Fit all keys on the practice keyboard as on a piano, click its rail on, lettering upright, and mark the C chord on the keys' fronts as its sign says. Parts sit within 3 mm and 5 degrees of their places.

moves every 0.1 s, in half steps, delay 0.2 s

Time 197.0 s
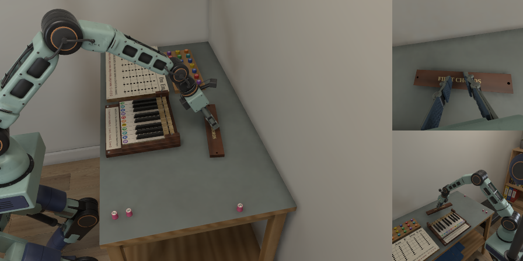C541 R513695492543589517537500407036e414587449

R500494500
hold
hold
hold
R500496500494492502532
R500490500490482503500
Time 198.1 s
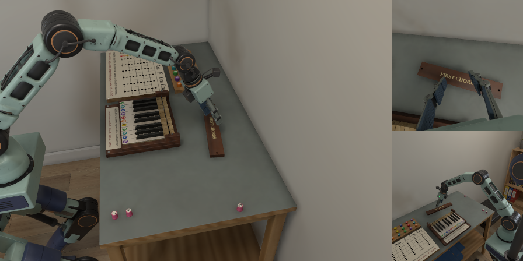C541 R513690492531594516565491425068e420591445

R502506498483412519500
R500508500489424517500
R500514498493440514500
R498518502496462508500
R500518502498482504500
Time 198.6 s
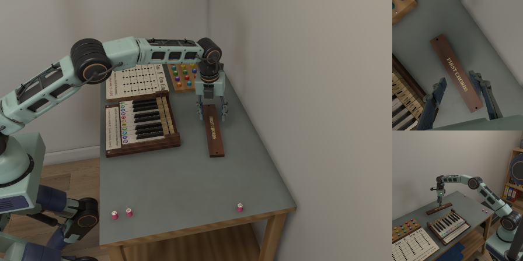C541 R514691492503599512600497494068e434612445

R500510502
hold
R500500500500500500500
hold
hold
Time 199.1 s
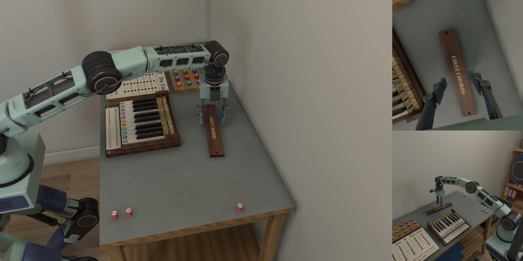C541 R514694492499599510600500507068e435616447

R502512500
R504524500
R504528500
R502524502
R500522500
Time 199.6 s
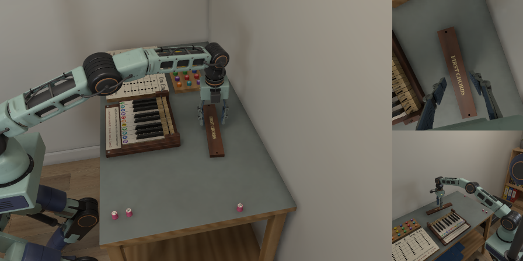C541 R514697492499599510600501507068e436619447

R500520500
R502516500
R500512500
R500508500
hold
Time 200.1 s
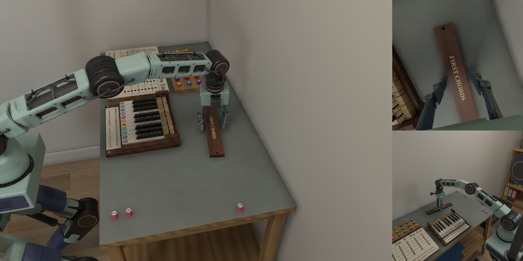C541 R514702492499599510600501507068e437620447

hold
hold
R500500500500500500460
R500500500500500500460
R500500500500500500460
R500500500500500500460
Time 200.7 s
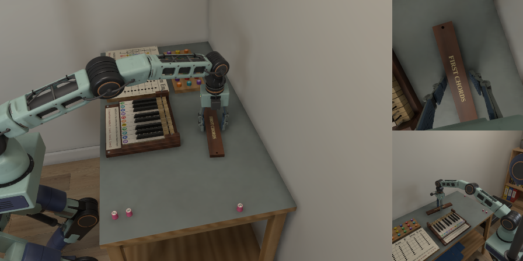C541 R514703492499599510600500507060e437620447

R500500500500500500490
R500500500500500500490
R500492500500500500490
R500478500
R498456502
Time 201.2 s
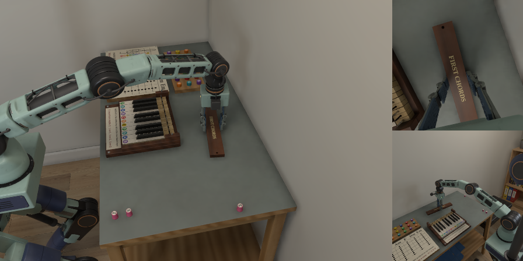C541 R514703492499599510600501507051e437620447

R494432502
R474420507500496500500
R443420515500494500500
R415440522500492500500
R395464525500490502500
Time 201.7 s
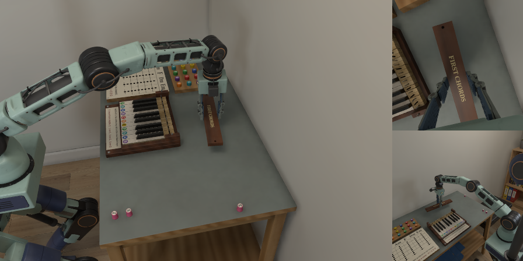C541 R508685494499599510600500509051e431607446

R384486528500490502500
R380498530500490502500
R394504527500490502500
R413510521500492502500
R439514515500494502500
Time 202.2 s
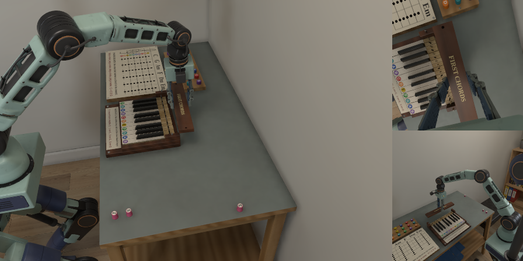C541 R479681502499599511598499518051e415584442

R470518506
R488514501
hold
hold
hold
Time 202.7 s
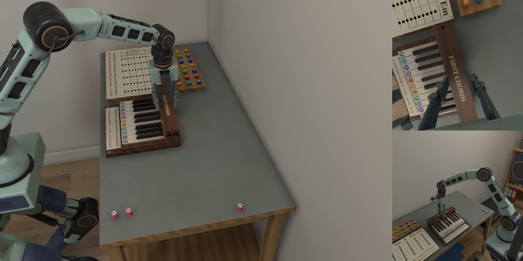C541 R470684504498599511598500521051e411581442

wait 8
R500504500
R500508500
R500510500
R500510500
R498512500
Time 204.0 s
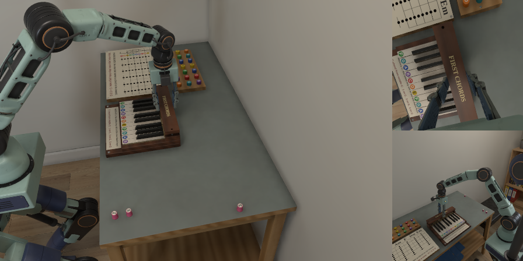C541 R470686504498599510598500521051e412582442

R500512500
R500508500
R500508498
R500508498
R500512498
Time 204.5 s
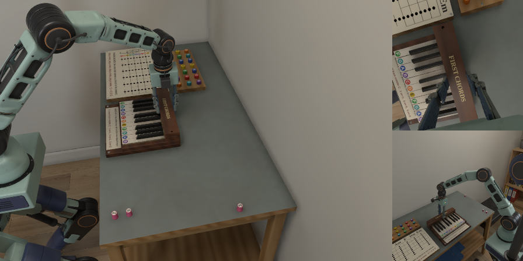C541 R470688504497599510598500521051e413583442

R500514498
R500516498
hold
hold
R500510498
R500504498
